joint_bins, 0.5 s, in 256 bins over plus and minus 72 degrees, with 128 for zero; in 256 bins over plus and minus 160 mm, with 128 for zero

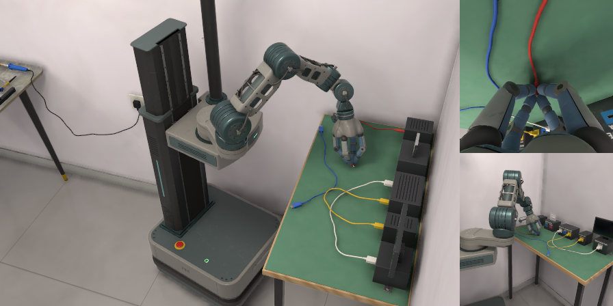R joints 31 -92 40 95 33 42 26, 531 194 26, 33 -23 -91, 93 22 29, 9, tips 0 -14 159, 16 0 159, 0 13 158, -12 0 158. Torso joints 521. Camera 1088 -1202 1401, -47 58 -67, 81 59 -6

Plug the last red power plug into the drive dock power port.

128 128 128 128 128 128 128 0 128 135 125 119 128 124 128 119 124 137 128 124 128
